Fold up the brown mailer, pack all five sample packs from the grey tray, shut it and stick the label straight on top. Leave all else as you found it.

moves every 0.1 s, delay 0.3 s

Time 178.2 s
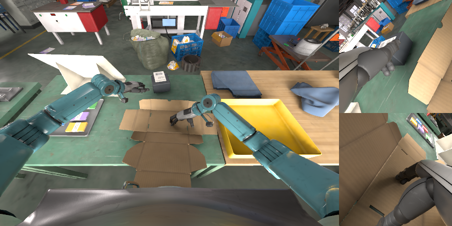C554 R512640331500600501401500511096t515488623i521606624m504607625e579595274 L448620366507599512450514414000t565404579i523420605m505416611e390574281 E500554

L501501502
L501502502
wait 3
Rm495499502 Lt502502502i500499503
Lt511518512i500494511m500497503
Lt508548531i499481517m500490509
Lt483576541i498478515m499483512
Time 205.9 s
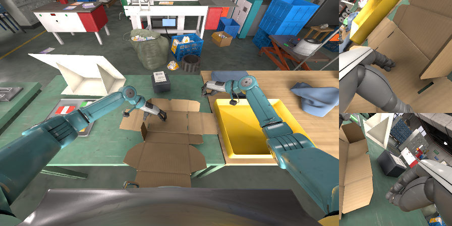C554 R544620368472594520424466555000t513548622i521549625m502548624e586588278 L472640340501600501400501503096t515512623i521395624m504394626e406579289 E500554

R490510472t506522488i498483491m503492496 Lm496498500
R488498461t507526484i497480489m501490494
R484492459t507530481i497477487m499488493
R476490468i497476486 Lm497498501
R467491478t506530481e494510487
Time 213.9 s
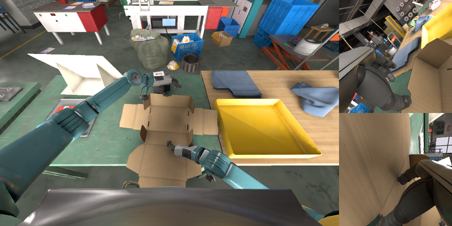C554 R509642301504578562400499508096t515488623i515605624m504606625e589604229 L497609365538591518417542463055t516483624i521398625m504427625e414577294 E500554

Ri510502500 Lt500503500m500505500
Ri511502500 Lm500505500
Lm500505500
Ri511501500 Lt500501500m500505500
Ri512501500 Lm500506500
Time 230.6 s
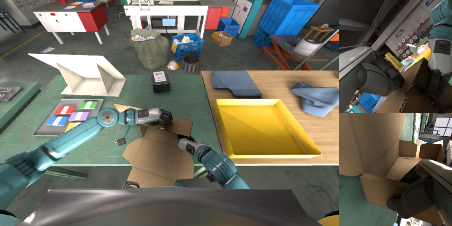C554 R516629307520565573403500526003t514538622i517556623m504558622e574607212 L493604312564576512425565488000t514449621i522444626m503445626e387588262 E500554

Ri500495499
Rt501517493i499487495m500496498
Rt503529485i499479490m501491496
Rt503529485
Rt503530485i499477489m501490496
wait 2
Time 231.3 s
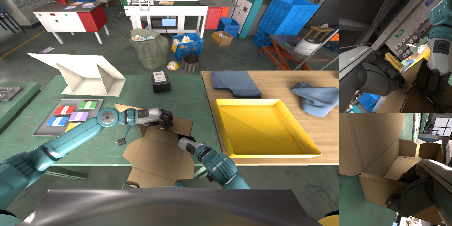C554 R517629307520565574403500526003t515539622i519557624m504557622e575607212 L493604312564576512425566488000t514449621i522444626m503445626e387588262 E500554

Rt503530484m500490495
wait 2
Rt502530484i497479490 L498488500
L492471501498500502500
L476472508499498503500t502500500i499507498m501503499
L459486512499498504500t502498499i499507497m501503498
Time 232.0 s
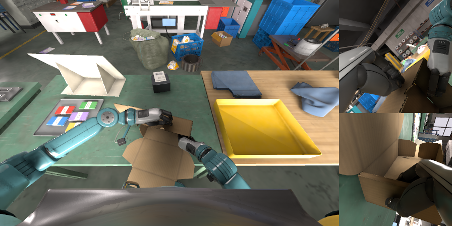C554 R516628307520564574403500526003t516538622i522556624m505557622e574607212 L493604312564576512425566488000t514449621i522444626m503445626e387588262 E500554

Rm499489494 L451493513499498504500t502497499i499508497m501504498
R501501501499500500500 L450495514499497504500t502496498i499508497e476477485
R502499504494500502500 L451495514499497505500t502495498i498509497m500504498
R502496508489500503500 L450495514499497505500t502494498
R503495510487499503500 L450496514499497504500t502493497i498510496m500504498
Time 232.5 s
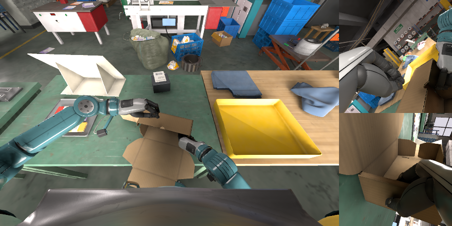C554 R517628307520564574403500526003t516538622i522556624m505557622e575607212 L477594315559580512422561485000t514452622i522446626m504448625e377578260 E500554

R503495510486498503500 L451496513499498504500t503492497i499511496m500505498
R503496510486497504500t502527487i498482491m501490494 L452495513499498505500t503491496i499511495
R503496510486496504500t502526488i498482492e503500532 L458496517498498506500t503490496i499512495m501505497
R503497510486496503500t501520492i498487495m501493496 L485502528498503507500t503489496i499512495m501505497
R503497511486496503500 L514508538498509510500t504488495i499513495m501506497
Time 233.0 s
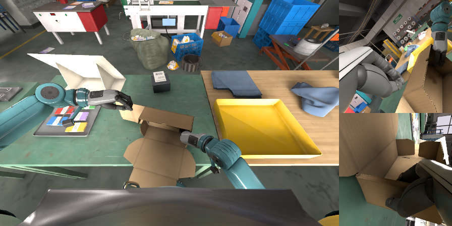C554 R518627310516578561403500525003t515538623i522556624m503556622e577609224 L449591322552584513418554479000t513452622i521447626m504448625e368568253 E500554

R503498513486496503500t500526488i494487494m501492495 L530510545498511512500t504487494i499514494
R502499512485496503500t503529486i497484493m501490495 L530509542498510511500t504486494e541500560
R501499511485496503500t504532483i498481490m501489494 L518505525499506507500t504485493i498515493m501507496
R501499511486496502500t503526488i498485493m501491495 L506501508t504485493
R500500511486496502500t503521491i499488494m500492496 L500500500501500501500t504484492i497515493m501508496
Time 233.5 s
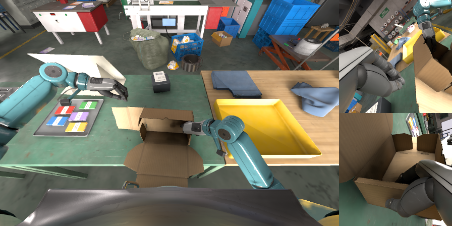C554 R519626315506592540402499517004t514537623i522555624m504556621e578608241 L445593339540591506410540486000t514451622i522447626m504448625e377570270 E500554

R500501512486496502500 L500500500t504483492i498516493
R500502513486496502500 Lt505482491i500518492m500509495
R500503512486495501500 Lt506480490i503520491
R499504511486495501500t503523490i499486494
R498505511486496501500t503526488i499484493m501491495 Lt506479489i501520490m501510494
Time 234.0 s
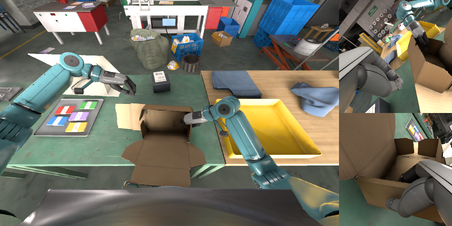C554 R519626320500599514401499510003t514537623i521555624m504556621e576604258 L449595345534594504406534491000t512451622i517446626m505448626e384568280 E500554

R498506511486496500500t504530485i499481491m501490494 Lt506478488i500520490
R498506510487496500500t504531484i499480490m501489494 Lt506478488i499520490
R498504506492498500500t504532484i499478490m501487494 Lt506477488
R499502502497499500500 Lt506477487i497518491m502510494
Lt507476486i498518490m502511494
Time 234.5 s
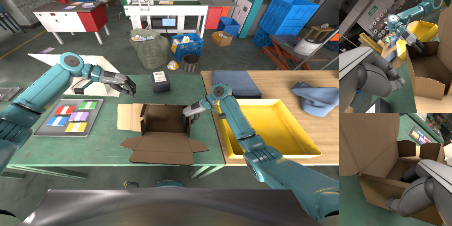C554 R519627326498599487400499502003t515538623i521555624m504556621e571598272 L449595345534594504406534491000t513450621i522450624m503449625e384568280 E500554

Lt507475486i498519490
Lt507475485m501512493
Lt507474484i498519489
Rt504533483i499480490m497487492 Lt507473484i498520489m502513493
L501500499t508473483i498520488
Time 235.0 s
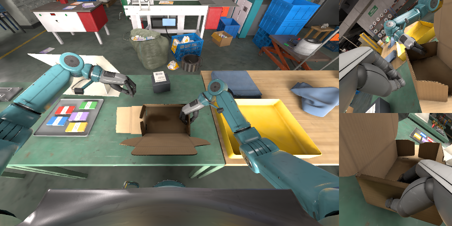C554 R518628327499598479400498499003t515537623i521554624m508555621e568596277 L449595345534594504407534491000t513449621i521452624m504448625e384568280 E500554

Lt508472482i498520488
L500500500i498521488m503513493
hold
Lt508472482
Rt504527488i499485493m496488493 Lt507476485i498517490m503511494
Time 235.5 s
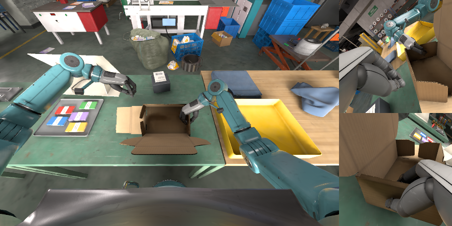C554 R518628327499598479400499500003t515537623i520554624m508555621e568596277 L449595345534594504407534491000t512448621i521453623m502448625e384569280 E500554

Rt503523491i500488495m496490494 Lt505496496i499501497m502500497
Rt504519493i501490496m498492496 Lt503520503i500482502m501488500
Rt504517494i501491497m502496498 Lt502527504i500479502m500483501
Rt503516495i500493498 Lt503527505i501481502m500485501
Rt502514496i499494498m501497499 Lt501516502i500490500
Rt502513496 Li500496500m500497500
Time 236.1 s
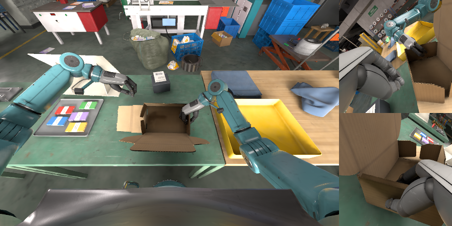C554 R518628327499598479400499500003t515536624i521555625m503555621e568596277 L449595345534594504407534491000t513453620i521445624m504442624e384569280 E500554

hold
hold
Rt502512496m500497499
R500503502 L502500500500502501500
R501507507500500499500 L507500500500504503500
R501511510t502511496e500494508 L511499501500506504500
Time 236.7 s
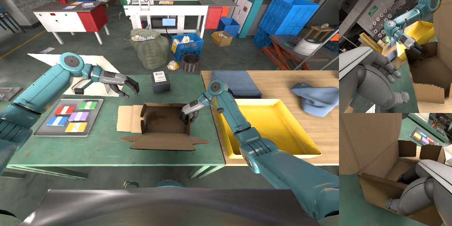C554 R518628327499598479400499500004t515536624i521556625m505556622e569596276 L449595345534594504407534491032t515476624i521430625m504430625e384569280 E500554

R500511511500500499500e502493508 L513500501499507505500
R500512509t501511496 L510500500499505504500
R500512508t501510497i500494498m500497499 L504500500500502502500
R500510506t500508498i500495498m500498500
Rt499509498
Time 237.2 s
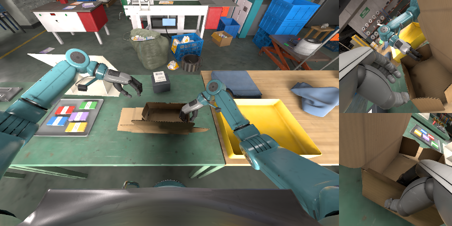C554 R519632331500598479400500500005t516536624i521556625m505556622e568594279 L453594345529596501404529498032t515476624i521430625m504430625e388567284 E500554

Rt499511497i499494498m500498499
Rt499512496i499493498m500497499
Rt499513495m500497498 L500500500
Ri500492497 Le497495500
Rt499512496m500496498 Le493487501
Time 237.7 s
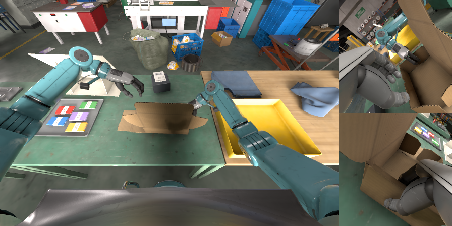C554 R519635333500598479400500500004t517536624i521556625m504556623e567593281 L454594345527596500404527500032t515476624i521430625m504430625e389567285 E500554

Le491482502
Le492480503
Le493480502
L500500501e494480502
Le495481503
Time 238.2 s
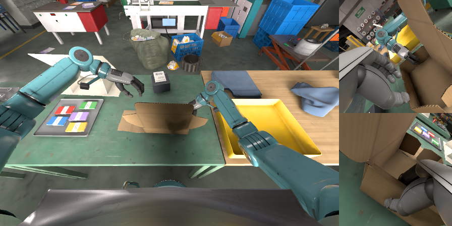C554 R519635333500598479400500500004t517536624i522555625m504555622e567593281 L454594345527596500404527500032t515476624i521429625m504430625e386562286 E500554

Rt498512496i499493498 Le496481503
Le497482502
hold
hold
hold
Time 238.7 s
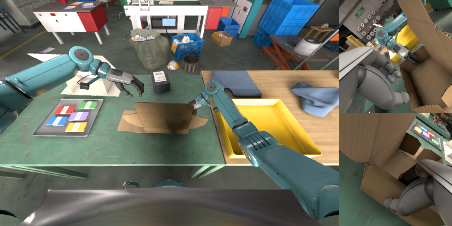C554 R519635333500598479400500500004t517536624i522556625m504555622e567593281 L454594345527596500404527500032t515476624i521429625m504430625e383552287 E500554

L520508502
L541515503500501501500e522505517
L550518503500502501500e528505521
Rt497512496 L549517504500502501500e530506519
L548518503500501501500e533508519
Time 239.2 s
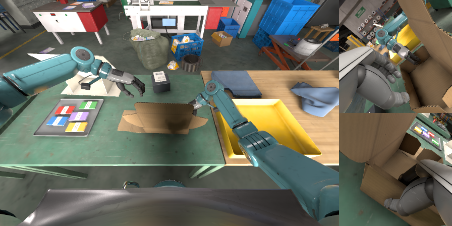C554 R519635333500598479400500500004t517536624i521555625m504555622e568593281 L458596345528596500404528500032t515476624i521430625m504430625e385550289 E500554

L548517503500501501500
L548517503500501501500
L548518503501501501500
L545519502501500502500
L541519502501500502500e538506508
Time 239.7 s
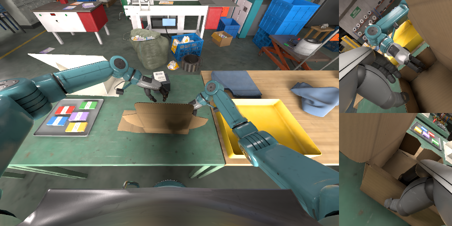C554 R519635333500598479400500500004t516536624i521556625m504555622e567593281 L484605346525597499403525503032t515476624i521429625m504430625e402554299 E500554

L538520501500500502500e539506506
L535519501500500502500e537507503
L522513501
hold
hold
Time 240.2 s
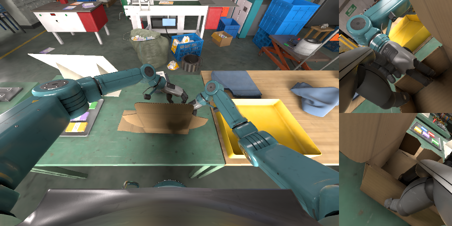C554 R519635333500598479400500500004t516536624i521556625m504555622e567593281 L508615347522598498403522504032t515476624i521430625m504430625e424558304 E500554

hold
L502506499i501497501
L502510499
L501512499i501497501
L498514498
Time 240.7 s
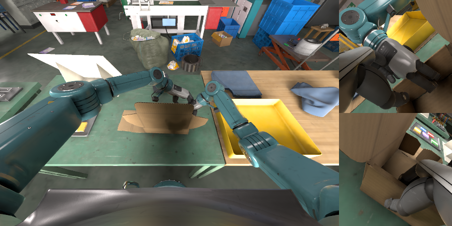C554 R519635333499598480400499500004t516536624i521556626m504555622e568593281 L513618348521598499402521504031t515476624i521432625m504430625e430560304 E500554

L497514498
L495514498
L494516498i501501499
L493519498
Li501502499
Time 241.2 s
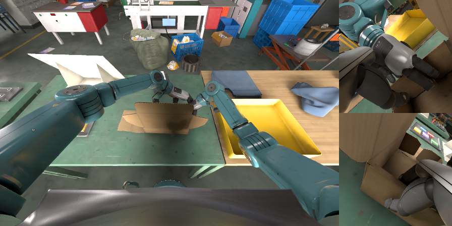C554 R519635333499598480400499500004t516536624i521556626m504555622e568593281 L514622348523597499403523503033t515477624i521428626m504429625e431563304 E500554

Li500503500m500503502
Lm500504503
Li500504500m500505503
hold
Li501504499
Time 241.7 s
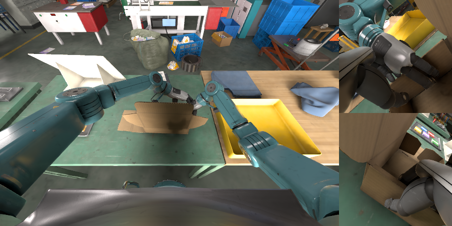C554 R519635333500598480400500500004t515536624i521556626m504556623e567593281 L513622348525597500403525504035t515477624i521427625m504427624e431564303 E500554

L494517498m500505503
L495512498
L497507498
L499502498
L500498498m501505501
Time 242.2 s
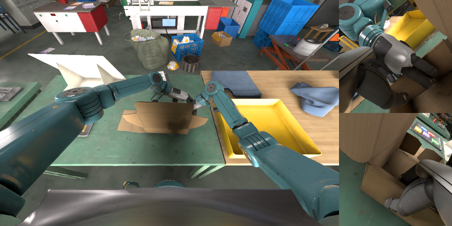C554 R519635334500598480400500500004t515536624i521556626m504556623e567593281 L513622348525597500403525504033t515477624i521430625m504428625e431564304 E500554

L500500498i500499501m501505500
L499503498m501504499
L497507498i501498501m500503498
L495510498i501498500
L494513498i501498500m500503498
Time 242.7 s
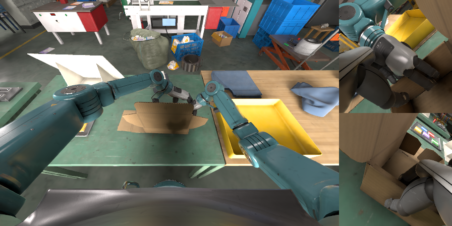C554 R519635333500598481400500500004t516536624i521556626m504556623e568593280 L513621348522598499402522503030t515477624i521433625m504430628e431562304 E500554

L493515499m500504498
L492517499i501499500
L491519499
Lm500507500e500502499
hold
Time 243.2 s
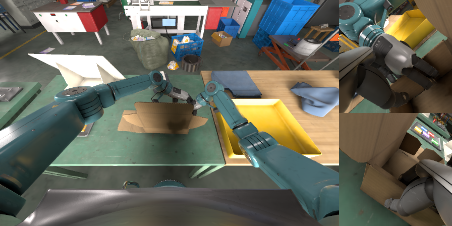C554 R519635333500598480400500500004t516536624i521556626m504556623e568593281 L513622348523597499403523504033t515477624i521429625m504428625e431564303 E500554

Li500502500m500509500
hold
Li500503500m500510500
Lm500511500
Rt498509498i499494498m500497499 L493517499
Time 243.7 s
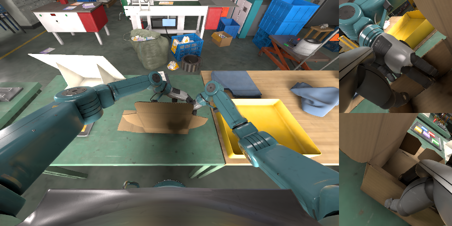C554 R519635334501598480400500500004t515536624i521556626m504556623e567593281 L513622348525597500403525504035t515477624i521428625m504426625e430564304 E500554

R500501501t499503499i500498499m500499499 L495510499i501503500m500511500
R500500502t500499500i500501500m500501500 L497501499i501503500m500512500
Rt500499500 L499493498i501503500
R501499501t500498500i500502500m500502500 L501488498
Rt500498500i500502500m500502500 L502488498i501500500m500502499
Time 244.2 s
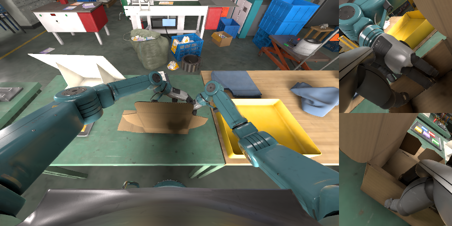C554 R519635333501598480400500499005t515536624i521556626m504556623e567593281 L513622348524597499403524504033t515477624i521429625m504427626e430563304 E500554

Rt500495500i500507500m500506501 Lm500494500
Rt500493499i500508499m500509501 Li500498500m500492500
Rt501493500i500506500m500510502 Li500497500m500493500
Rt500497500i500503500m500508501 Li500496500
Rm500505501
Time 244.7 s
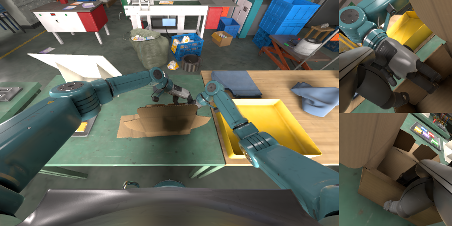C554 R519635333500598481400500500014t515531624i521560626m504561623e568593280 L513618348521598499402521504027t515477624i521433625m504437625e430560304 E500554

Rt500502500m500499500 Li501496501
Rt500503500m500498500
R500502500t500505500m500495500 Li501496501
R501502500m500495500
R502502500t500499500m500498500
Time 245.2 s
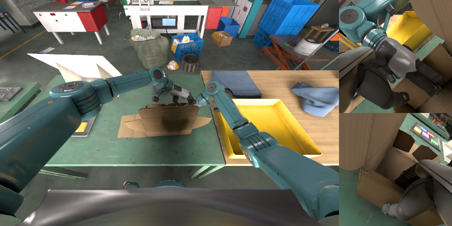C554 R519635333500598480400500500027t515527624i521567626m504571625e568593280 L513618348521598499402521504031t515476624i521430625m504430625e430560304 E500554

R502503499t500506498i499495499m500499499 Li501498500
R502503499t501513496i499490497m500497498
Rt502519494i499487496m500495498
R502502500t502516495
R502502500i500489497m500496499 Li501500499
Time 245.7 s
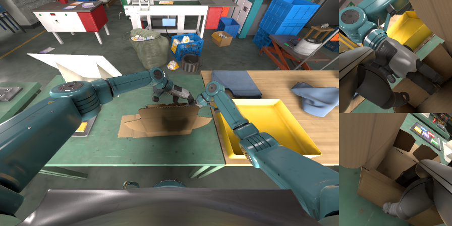C554 R519635333500598481400500500021t515530624i521565625m504567625e568593280 L513618347521598499402521504033t515477624i521428626m504430625e430560304 E500554

R502502499i500489496m500496499
R502502499i500488496
Rt501511496 Li500501500
hold
hold
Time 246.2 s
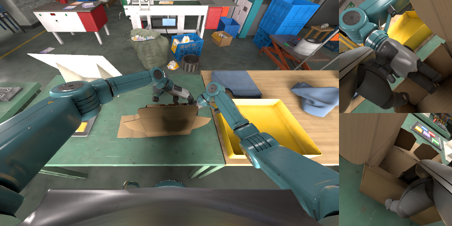C554 R520636333500598480400500500011t516536622i521561624m504564624e568593280 L513618347521598499402521504032t515477624i522429625m504430625e430560304 E500554

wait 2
R501500500499497500500t501515495i499486495m501495498
R500499500499494500500t502527488i499478491m501490496
Rt503529486i499477490m501490496 Li500500501
Rt502527486i497477489m500491496 Li500500501
Rt503528486m500490497
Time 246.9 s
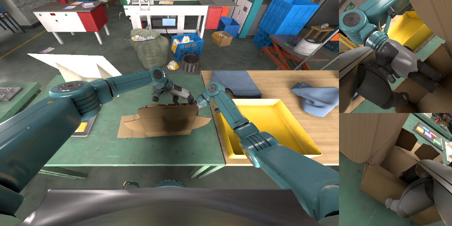C554 R520636333501598480400500497007t516539622i521560624m504562623e568593280 L513618347521598499402521504032t515477624i521430625m504430625e430560304 E500554

Ri501476489m500490496
Ri499477489
Rt504528485
hold
hold
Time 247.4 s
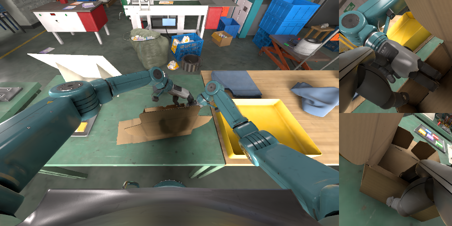C554 R520636333501598480400500494003t515541622i522558624m505560623e568592281 L513618347521598499402521504032t515477624i521430626m504430625e430560304 E500554

Rt505523489i501481492m500492497 L498501498500495501500i500500499
Rt504520491i501483493m500493497 L496502496500489501500
R500501500t504517493i500484493m500494497 L494502495501487500500
R500502500t503516494i499486494m500494498 L494502495501488499500e481488501
R500503500t502514494m500495498 L497501496500493499500e490490501
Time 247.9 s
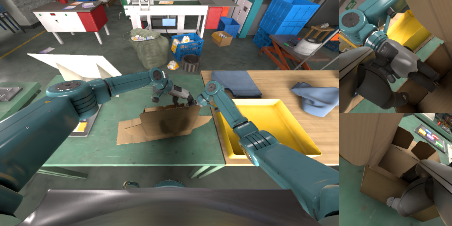C554 R520636333501598480400500494003t515540622i521558624m504560623e568592281 L512618347520598500402520499032t515477624i521430625m504430625e428559304 E500554

R500504500t502514495i500487495 Le497496500
R500505500t502513495i499488495m500496498 L500500500
R500506500i499489495
Ri499489496 L500500500500500500500
R501506500
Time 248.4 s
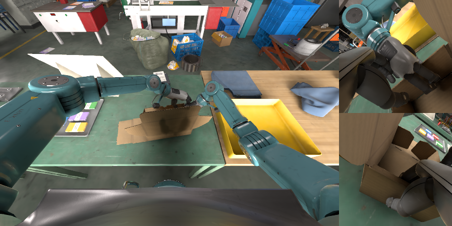C554 R520636333501598480400500494004t515539622i522557624m504560623e567592281 L511619346521598503403521485032t515477624i521429625m504430625e421555305 E500554

Rt502512496i499490496m500497499
hold
L500501500
Rt501512496 L498504500i501502501
L497508500
L495511499
L495512499
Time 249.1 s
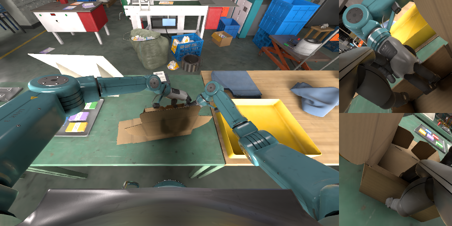C554 R520636333501598480400500494004t516539622i522557624m504560623e567592282 L511619346521598503404521484032t515477624i521429625m504430625e421555305 E500554

R501506500 L496513499
L496512499i501502499
R501507500 L495512499
L496512498
R501507500 L498510498m500499501
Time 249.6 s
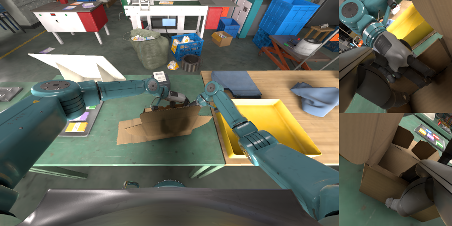C554 R520637333501598480400500494004t515539623i522557624m504560623e567592282 L509623346521598503404522484032t515477624i521430626m504430625e420559304 E500554

R501508500499500500500 Li500501500
hold
hold
L500500499
L500493499
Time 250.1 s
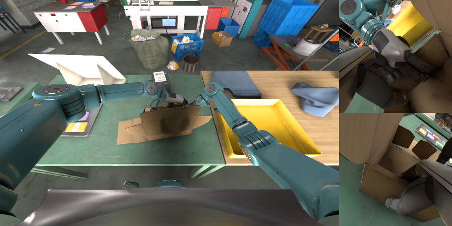C554 R520637333501598480400500494004t515538623i521556624m504559623e567592282 L508625346523597504404523484032t515477624i521430625m504430625e419561303 E500554

L501486500
L502483500500501501500
L507490501
L512497501i501499500
L510500500
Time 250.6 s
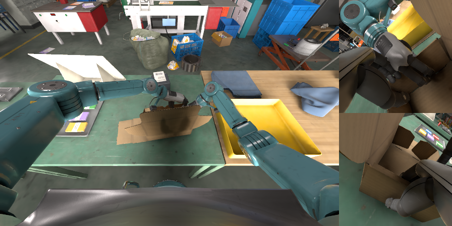C554 R520637333501598480400500494004t515538623i522556624m504559623e567592282 L507621345521598503404521484031t515477624i521431625m504429626e418558303 E500554

Li501496501
hold
Li500494501
R501507499500500499500 L502501500
R501507498505500499500 L501501502i500494500
R501507498510499500500 L501501505500500500500i501495500
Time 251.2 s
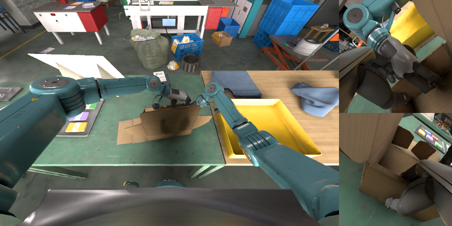C554 R520637333500598480400499494004t515538623i522557624m504560623e568592281 L510620346521598503403521485031t515477624i521433625m504429626e421557304 E500554

R501507497512499501500 L499501508i500498500
R502506497512500501500 L499501508500499500500i500502500
hold
R501506499502500500500 L500500502
Li500501500
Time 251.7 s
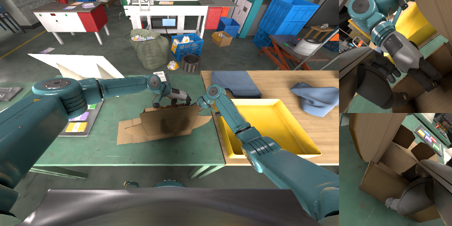C554 R520637333498600493400498494005t515538623i522557624m504560623e571596276 L510620347521598503403521485034t515477624i521427625m504429626e422558304 E500554

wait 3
L500501501
hold
L500501501
hold
hold
Ri499491497m500496498 L500503501
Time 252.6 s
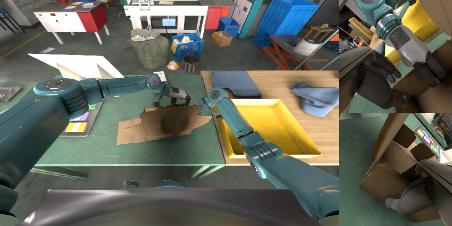C554 R520637333497600500400497494005t515539623i522557624m504560623e572597274 L510620348521598503404521484032t515477624i521430625m504429626e422558304 E500554

L500505501
L499508500
L497510500
R501506500 L496510500e499503499
R501507500 L495513500
R501508500 L495517500
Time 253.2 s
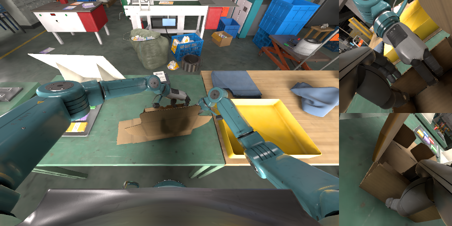C554 R520637333497600500400497494005t515539623i521557624m504560623e572597274 L510622348521598503404521484032t515477624i521429625m504430625e423559304 E500554

L494519500i499503500
L495519499i499505500
hold
Li499508500
Li500509500
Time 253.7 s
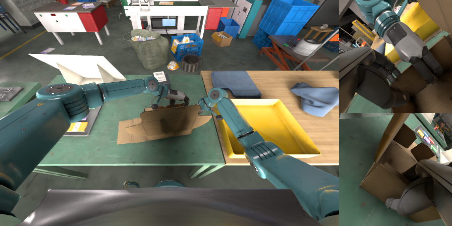C554 R520638333497600500400497494005t515539623i521557624m504560623e572597274 L509623349524597504404525484034t515477624i522425625m504430625e421561304 E500554

Li500509500
Li500510499
Li499510499
Rt502509497i499493498m500497499 Li499511499
Rt501503499i500498499m500499499 Li499511499
